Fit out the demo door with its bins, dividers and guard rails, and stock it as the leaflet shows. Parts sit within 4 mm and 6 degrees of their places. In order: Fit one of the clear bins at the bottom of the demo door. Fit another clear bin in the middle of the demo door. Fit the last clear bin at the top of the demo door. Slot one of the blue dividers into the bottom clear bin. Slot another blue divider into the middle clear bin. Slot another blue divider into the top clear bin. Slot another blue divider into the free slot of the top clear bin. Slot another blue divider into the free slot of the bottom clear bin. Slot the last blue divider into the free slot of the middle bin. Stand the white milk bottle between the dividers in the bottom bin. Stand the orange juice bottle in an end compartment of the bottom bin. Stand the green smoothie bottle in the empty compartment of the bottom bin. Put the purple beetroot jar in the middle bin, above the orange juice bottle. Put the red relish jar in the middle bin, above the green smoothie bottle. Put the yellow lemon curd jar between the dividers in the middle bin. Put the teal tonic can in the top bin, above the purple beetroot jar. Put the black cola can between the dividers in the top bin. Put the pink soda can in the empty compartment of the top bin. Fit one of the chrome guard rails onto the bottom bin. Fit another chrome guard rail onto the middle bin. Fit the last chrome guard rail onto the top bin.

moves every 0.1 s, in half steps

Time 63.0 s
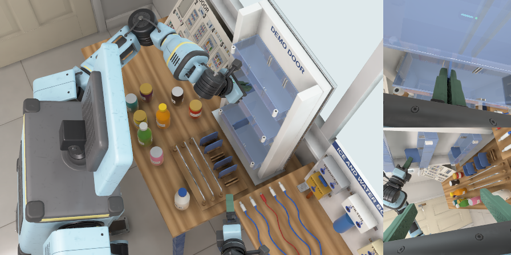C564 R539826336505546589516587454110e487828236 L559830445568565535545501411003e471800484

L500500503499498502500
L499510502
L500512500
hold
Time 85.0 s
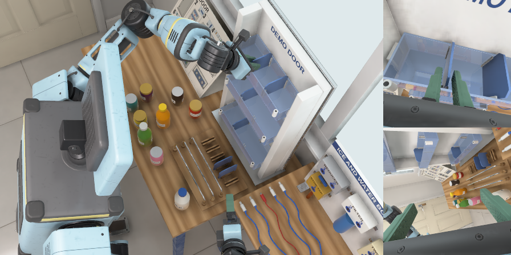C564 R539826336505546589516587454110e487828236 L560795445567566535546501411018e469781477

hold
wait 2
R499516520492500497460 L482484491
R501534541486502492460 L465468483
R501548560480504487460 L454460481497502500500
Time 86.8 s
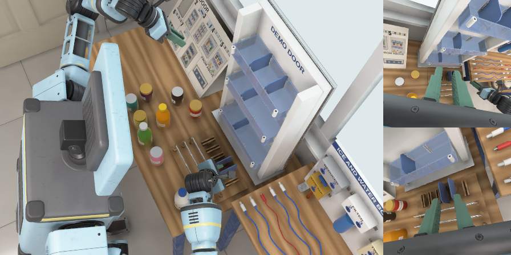C564 R541877385544577547542528414024e514839284 L503793464569572493519472406018e418802507

R502586545478500473500 L430544562487516500500
R503588541480500474500e494538572 L442538551490514500500
R504586534483500476500e490536564 L455530538492510501500
R504574521486500482500e487532548 L477516520
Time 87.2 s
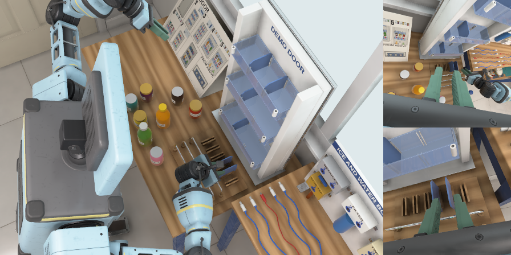C564 R541899395560573534545504411024e513848300 L489802476568570479509463407018e398814507

R503556512490500487500
R503530505 L501500498499500502500
hold
L500500500500500500500
hold
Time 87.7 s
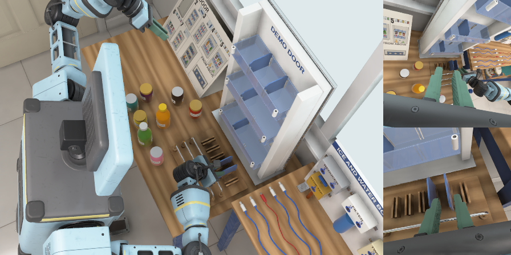C564 R542905396563572531545499411024e511852304 L488802476568570478509463408018e396815507

R500502500
R506516502
R512530504
R513538506
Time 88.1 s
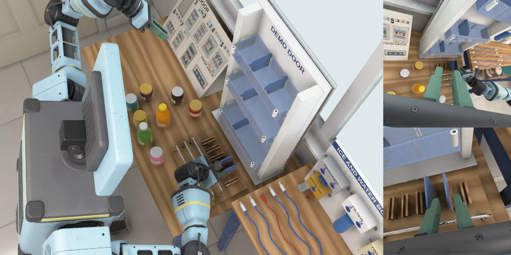C564 R544909396562572531545499411024e510854305 L488802476568570478509463408018e396815507

R515538507
R512538507e493510515
R511534506
R506520502
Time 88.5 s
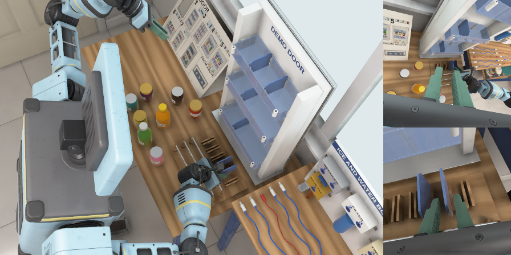C564 R546917398562572531545499411024e508856308 L489802476568570478509463408018e396815507

R502506501
hold
R500500500500500500476
hold
hold
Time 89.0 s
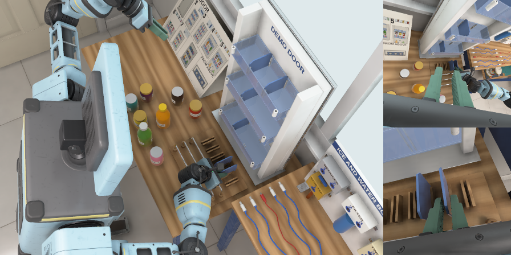C564 R546917398562572531545499411007e508857308 L489802476568570478509463408018e396815507

hold
hold
hold
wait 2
R500482500
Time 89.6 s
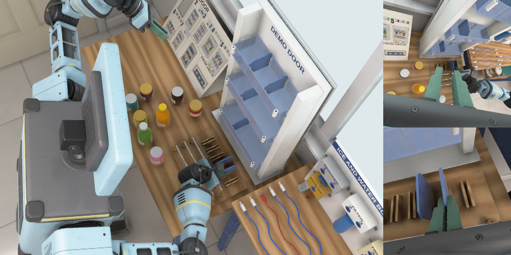C564 R546917398562572531545499411003e508857308 L489802476568570478509463408018e396815507

R500464500
R502450501
R502440504e517468498
R504424514e521458506
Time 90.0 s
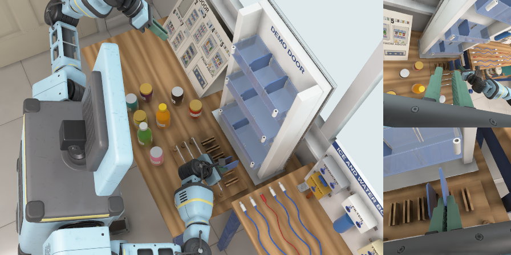C564 R547905398563571531545499411003e511852307 L489802476568570478509463408018e396815507

R507414523e518456516
R514416534e513456528
R522424543e510458539
R531444548
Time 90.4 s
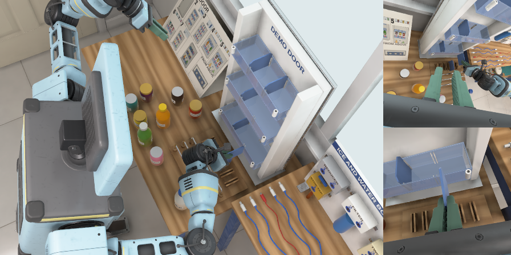C564 R550889405562572531545499411003e514842313 L488802476568570478509463408018e396815507

R540458552
R550474553
R559490552
R561502546
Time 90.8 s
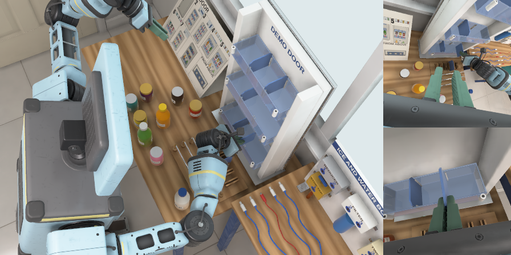C564 R563882418562572531545499411003e512838325 L489802476568570478509463408018e397815507

R555512536e483492553
R544518525
R527520514
R513514506
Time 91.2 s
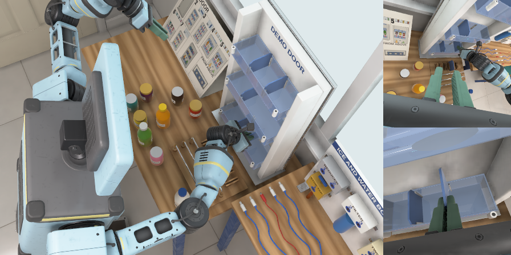C564 R571886423562571531545500411003e509838335 L489802476568570478509463408018e397815507

L500500500
hold
hold
R501506498
R501512498
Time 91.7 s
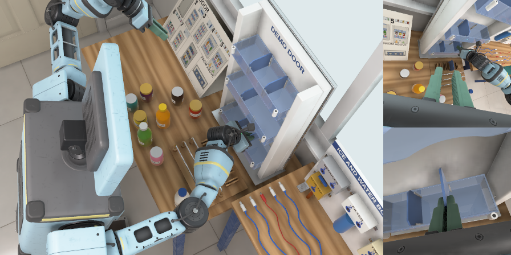C564 R571887423563571531545500411003e509838335 L489802476568570478509463408018e397815507

R500518500
R499520502
R500512500
hold
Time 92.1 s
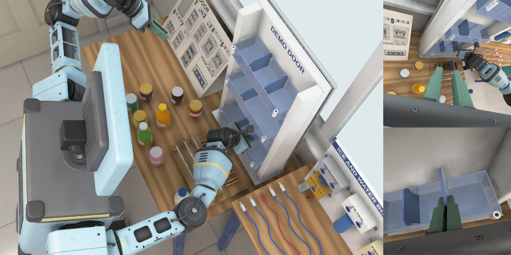C564 R571890423563571531545499411003e508840336 L489802476568570478509463408018e397815507

hold
hold
R500520500
R500540500
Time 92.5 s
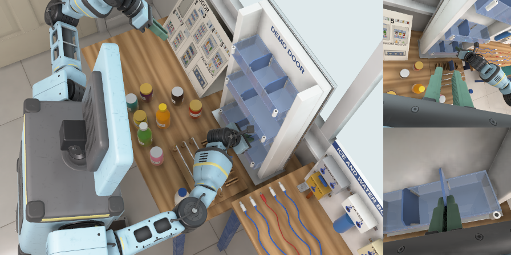C564 R571892423563571531545500411003e507841336 L488802476568570478509463408018e397815507

R497548500
R500540500
R500526500499500502500
R500510500499500502515
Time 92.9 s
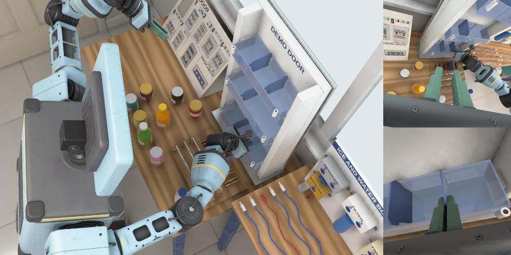C564 R571900423563571531545499411003e505845338 L488802476568570478509463408018e397815507

hold
hold
hold
hold
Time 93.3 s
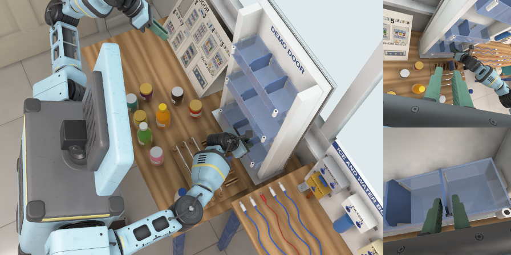C564 R572901423562572531545499411018e504845339 L489802476568570478509463408018e397815507

hold
hold
hold
hold
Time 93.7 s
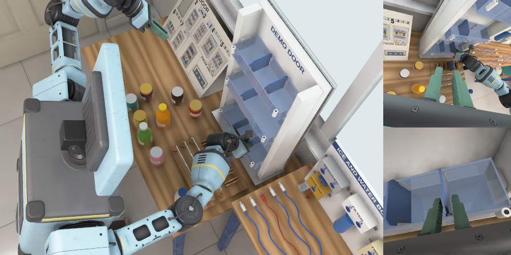C564 R571901423562572531545499411018e504845339 L489802476568570478509463408018e397815507

hold
hold
hold
hold
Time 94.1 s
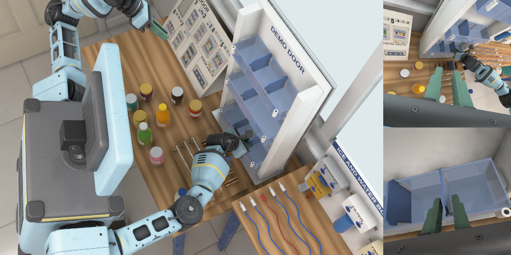C564 R571901423562572531545499411018e504845339 L489802476568570478509463408018e397815507

hold
hold
hold
hold
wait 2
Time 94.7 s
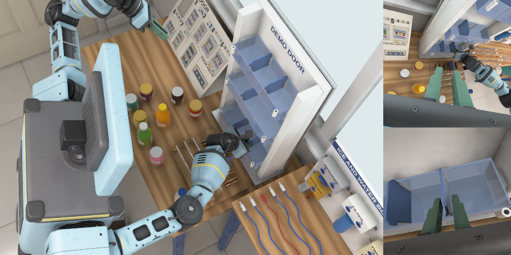C564 R571901423562572531545499411018e504845339 L489802476568570478509463408018e397815507

R485484493
R471468485e525486461
R465458480
R457456476497504500500 L500500500
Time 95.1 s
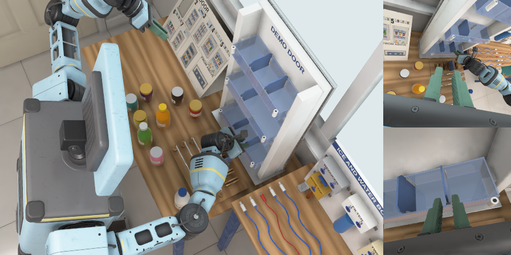C564 R566895420562572531545499411018e509843332 L489802476568570478509463408018e396815507

R447464476494512498500
R440474476490518497506
R434490471487520497500e500496503
R431508468488518496500e499504502
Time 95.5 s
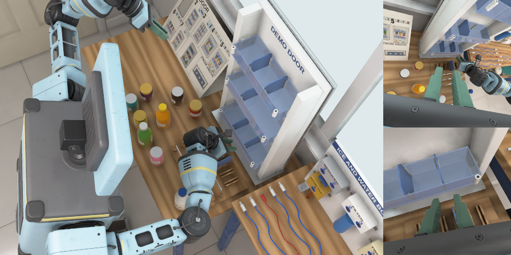C564 R551889414567572517534491406024e510841329 L488802476568570478509463408018e396815507

R432528467e497520488
R436544465500500500500e498532470
R449554465507490501500e501536450
R459562468510482503500e503536438
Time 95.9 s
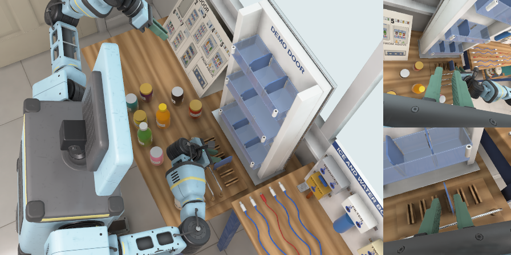C564 R538900406567572520536493407024e510847322 L489802476568570478509463408018e397815507

R470552476512480504500e500528442
R481538485510484503500
R492520494506490502500
hold
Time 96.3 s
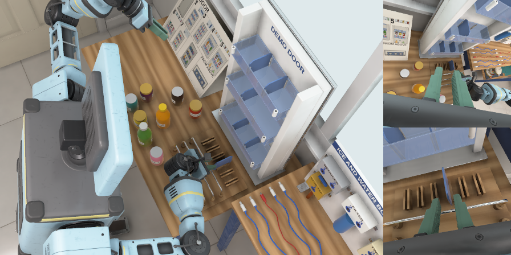C564 R534906403563571532546499411024e510852313 L489802476568570478509463408018e396815507

R500500500
hold
R502502501
R512512504
R518526509
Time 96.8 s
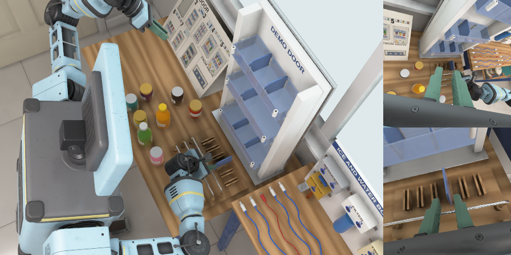C564 R535907403563571532546499411024e510853313 L489802476568570478509463408018e396815507

R523534510
R524534511
R523534513
R520530511498500499500e494506518
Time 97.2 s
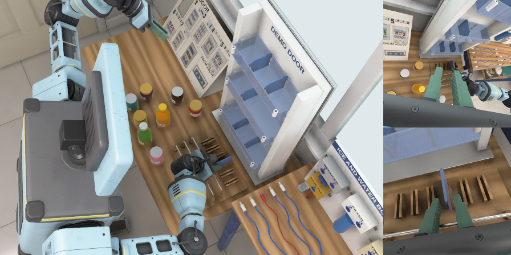C564 R541915406563571531545499411024e507856316 L489802476568570478509463408018e396815507

R512516507e498500512
Re499500504
R501500498
R501500498500500500476
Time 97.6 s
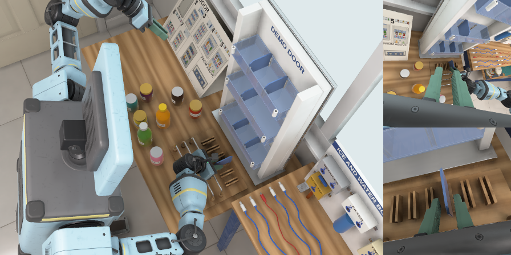C564 R542917407563571531545498411024e507856318 L489802476568570478509463408018e396815507

hold
hold
hold
hold
hold
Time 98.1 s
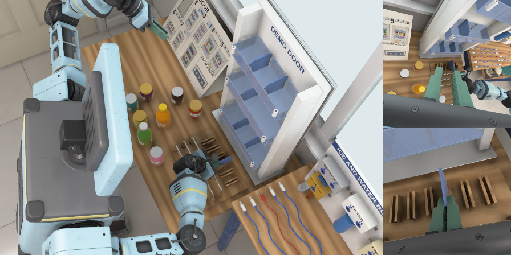C564 R542917407563571531545498411003e507856317 L489802476568570478509463408018e396815507

R500482500
R500460500
R501440498e518468494
R498428499e522460492
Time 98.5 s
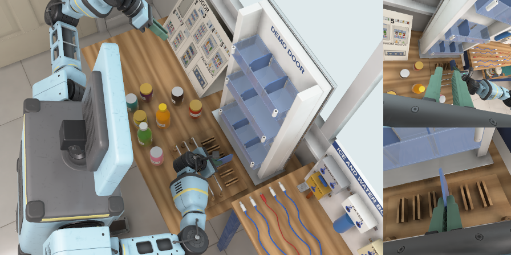C564 R542910407563571531546498411003e509852316 L489802476568570478509463408018e396815507

R498410496e523454490
R496398492e523450487
R496392492e521446489
R497392495e519446492
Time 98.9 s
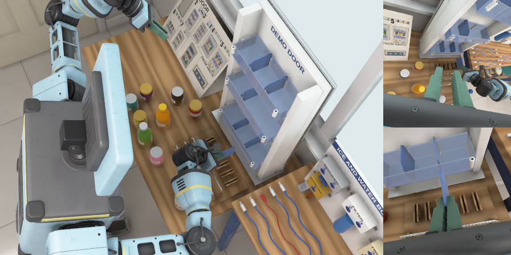C564 R541888405563571531546499411003e514841313 L489802476568570478509463408018e397815507

R499390494e517444495
R501394496e512442497
R504394498e510442500
R506392499e508440503
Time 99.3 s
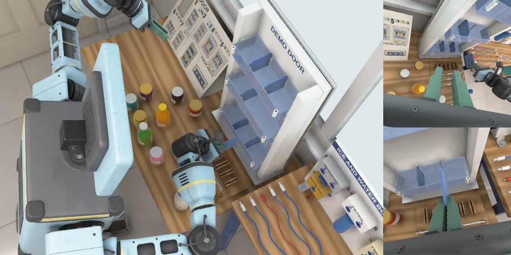C564 R541866405563571531546499411003e517828313 L489802476568570478509463408018e397815507

R509396502e505442507
R514392508e503442512
R522394515e498442519
R531400519e494444523
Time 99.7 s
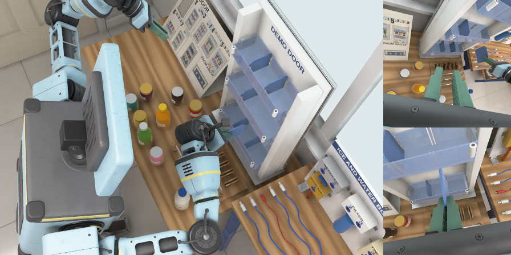C564 R544839406563571531546499411003e518815315 L489802476568570478509463408018e397815507

R539416528e491450531
R548436536
R558454543
R565474547
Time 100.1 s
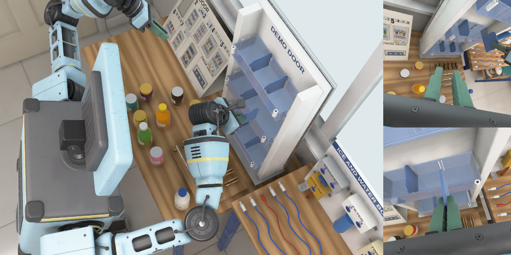C564 R553825412563571531546499411003e515806324 L489802476568570478509463408018e396815507

R568492546
R568504543
R555516531501500498500
R535520517
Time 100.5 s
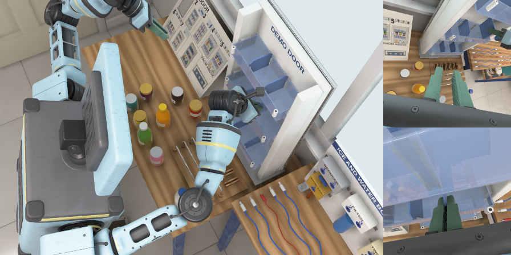C564 R569824422563571531546499411003e511806336 L489802476568570478509463408018e396815507

R518514506
hold
hold
hold
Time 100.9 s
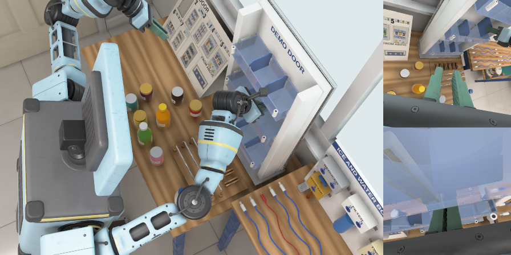C564 R571826423563571532546499411003e510807337 L489802476568570478509463408018e396815507

R500506500
R499510502503500500500
R500516500
R500520500
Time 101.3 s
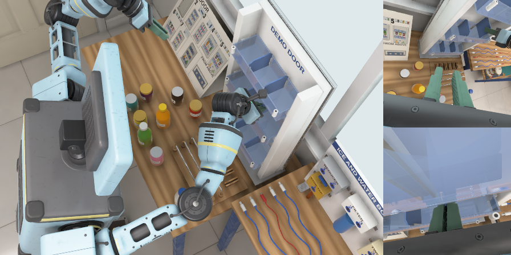C564 R571828423564570533546500411003e511808336 L488802476568570478509463408018e396815507

R500514500
hold
hold
hold
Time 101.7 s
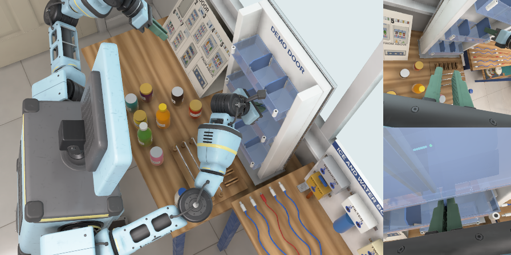C564 R571828423564569533546500411003e511809336 L488802476568570478509463408018e396815507

R503512500
R503504500
R504496501
R503502500e499490504
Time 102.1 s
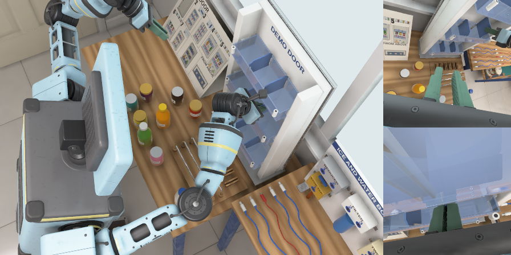C564 R571828423563570533546500411003e511809336 L489802476568570478509463408018e396815507

R500512500
R500514500
hold
hold
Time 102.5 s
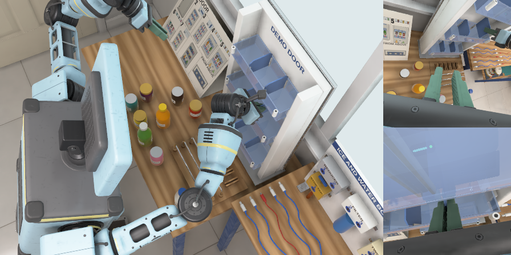C564 R571828423564569533546500411003e511808335 L488802476568570478509463408018e396815507

R502498501499500502500
R500484500500500500500
R500482500
hold
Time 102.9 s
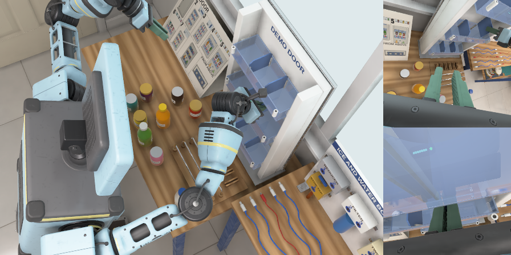C564 R571826423564569533546500411003e511807336 L489802476568570478509463408018e396815507

hold
hold
hold
R500504500499500502500
R500510500
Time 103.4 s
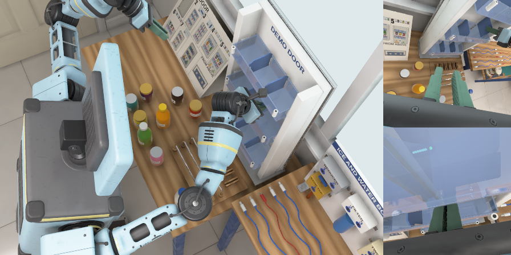C564 R571826423564570533546500411003e511807336 L489802476568570478509463408018e396815507

R502518501
R503522500
R501514498
hold
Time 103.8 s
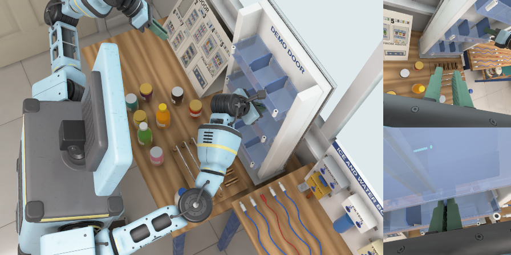C564 R571828423565568534546500411003e511809335 L488802476568570478509463408018e396815507

hold
R500496500499500502500
R500484500500500500500
R499482502
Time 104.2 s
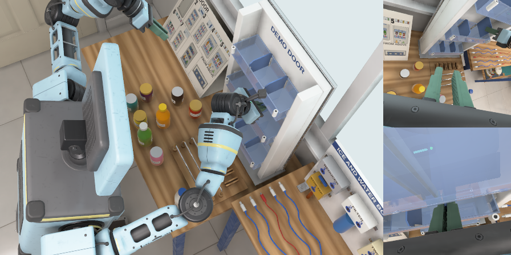C564 R571826423565569533546500411003e511808335 L489802476568570478509463408018e396815507

hold
hold
hold
R503504500499500502500
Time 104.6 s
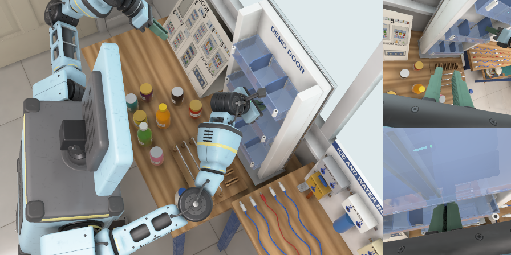C564 R571826424565569533546500411003e511807336 L489802476568570478509463408018e396815507

R501510498498502503500
R500516500499502504500
R500520500
R500514500
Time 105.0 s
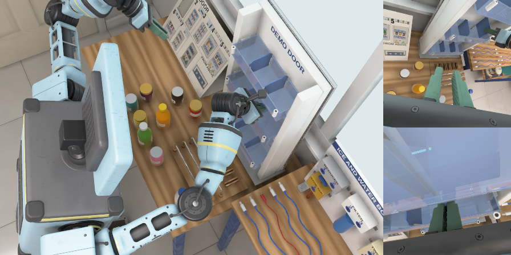C564 R571828423564569533545500411003e511808336 L488802476568570478509463408018e396815507

hold
hold
R500498500499500502500
R500484500500500500500
R500482500
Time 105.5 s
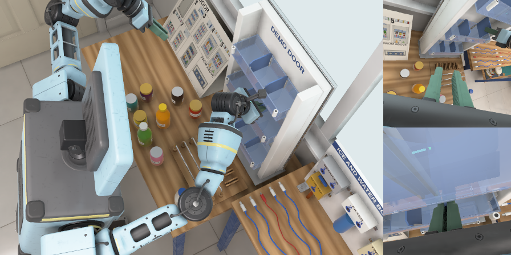C564 R571827424564569533545501411003e511808336 L489802476567570478509463408018e396815507

hold
hold
R500500500
hold
R501504498499500502500
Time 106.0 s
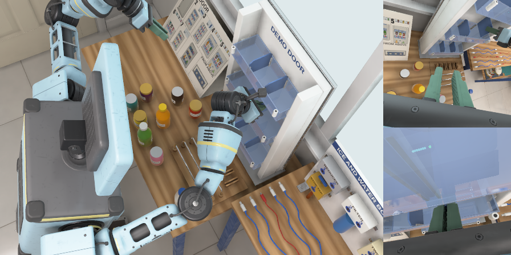C564 R571826423564569533545501411003e511807336 L489802476568570478509463408018e396815507

R502510497
R501518498499500502500
R501520498
R500514500
